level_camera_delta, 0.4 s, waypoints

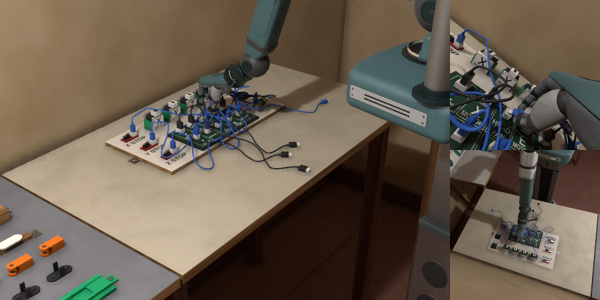R -59 815 1698, -21 97 12, -70 -23 67, 1, tips 15 35 125, 17 57 126, 7 45 63. Base. Camera 867, 0 49 87, 100 1 0

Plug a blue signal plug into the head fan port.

R500502498500500500499t501514495i502485494m500500500 B500500500
